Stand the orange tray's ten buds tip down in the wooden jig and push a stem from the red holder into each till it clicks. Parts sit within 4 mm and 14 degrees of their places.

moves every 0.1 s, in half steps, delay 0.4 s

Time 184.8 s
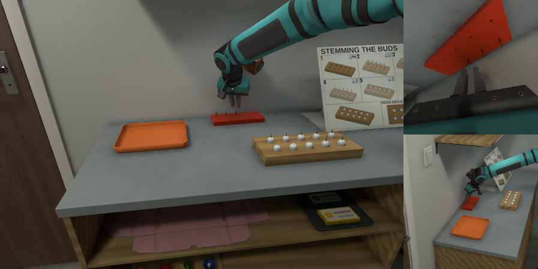C526 R530578478516586548405500533014

R502516496
R502522496
R502522496
R502514498
hold
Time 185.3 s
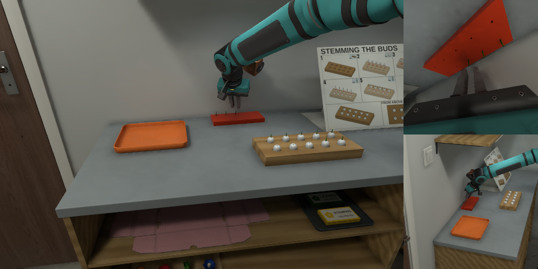C526 R530579478516586548405500533014

R500500498
R500498498500500500486
hold
hold
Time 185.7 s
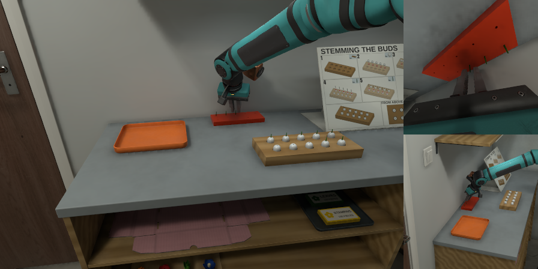C526 R530583477516586548405500533014

hold
hold
hold
R500490500
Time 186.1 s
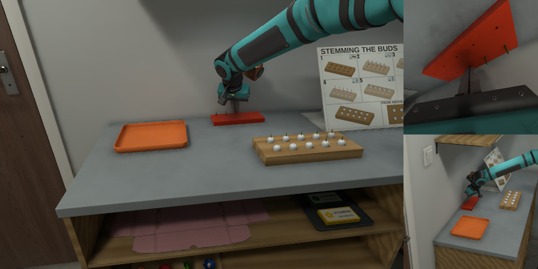C526 R530583477516586548405500533002

R500484500
R500474498
R502466496
R508452484
R519440466
R535436437
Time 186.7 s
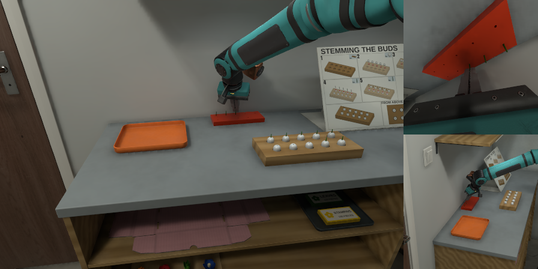C526 R530582478516586548405500533001

R550438411500498500500
R560448393
R565460386500498500500
R568470382500498500500
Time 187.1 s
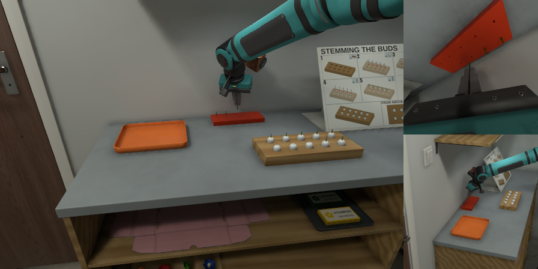C526 R533572472516586548405500533001

R568478380
R567482379498498500500
R567488379
R568494379498498498500
